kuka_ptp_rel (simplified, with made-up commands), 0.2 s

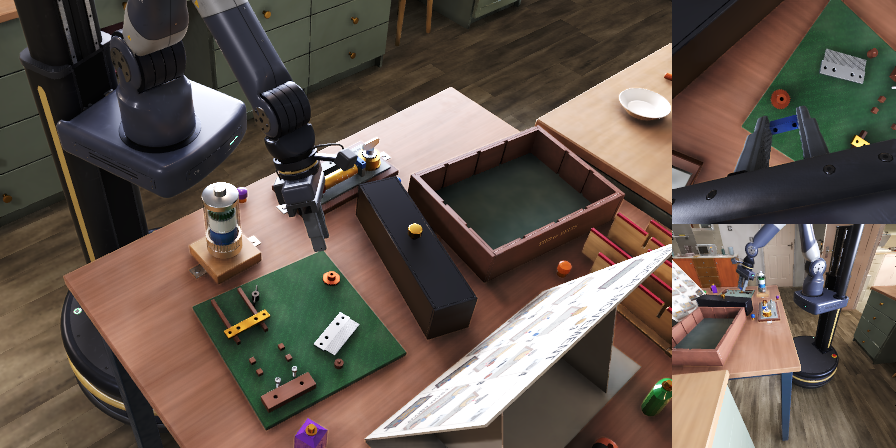R joints 17 29 101 2 26 135, 521 -141 931, 40 -11 -91, 39 -88 28, 29. Torso joints 482. Base. Camera 885 -810 1745, -31 62 -72, 87 50 5

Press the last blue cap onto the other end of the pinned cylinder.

PTP_REL {A1 -3.75, A2 -1.62, A3 1.95, A4 -3.81, A5 1.31, A6 -0.87}
GRIP(0.0)
